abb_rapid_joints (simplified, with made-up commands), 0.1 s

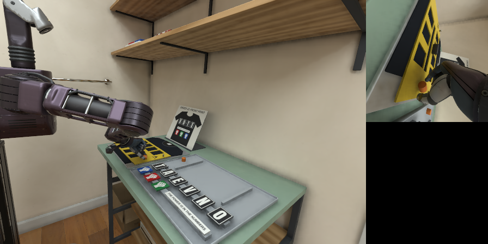R joints 81 33 -118 126 6 -70 45, 465 -37 835, 58 -32 -74, 48 88 -1, 20, tips 12 17 105, 13 62 105, 5 37 62, -9 34 55, -18 33 50. Torso joints 627. Camera 180 -808 1186, 53 82 -21, 84 -53 6
MoveAbsJ [81.1,32.9,-117.6,125.7,6.4,-70.0,45.0], v10, fine, tool0;
g_MoveTo 20.1;
Set_thumb [12.3,16.6,104.7];
Set_index [12.7,61.9,105.4];
Set_middle [5.3,36.7,62.3];
Set_ring [-8.5,33.9,55.3];
Set_little [-18.2,32.7,49.7];
Set_torso [626.7];

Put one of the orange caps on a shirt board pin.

MoveAbsJ [80.5,32.8,-117.7,124.9,5.8,-69.5,45.0], v50, fine, tool0;
g_MoveTo 19.9;
Set_thumb [12.4,16.7,104.7];
Set_index [12.6,62.2,105.4];
Set_middle [5.3,36.9,62.5];
Set_little [-18.0,32.6,49.6];
